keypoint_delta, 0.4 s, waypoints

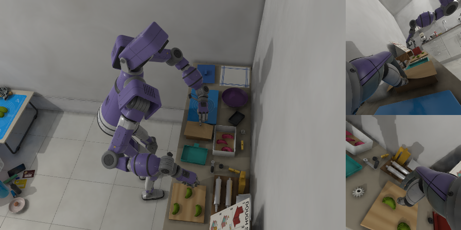R 7 1503 749, 0 100 -1, 99 0 -14, 29, tips 15 25 125, 24 69 125, 6 69 125, -10 41 66. L 93 1580 1195, -8 77 -64, -8 63 77, 0, tips 15 -37 125, 17 -50 125, 6 -44 75, -10 -40 66. Base. Camera 1631, -4 78 63, 100 5 0

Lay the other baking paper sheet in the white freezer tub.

R500500500t500500500r500500500 L498460487501502504501496497t501491499i500500501m500500500r500500500 B500500500
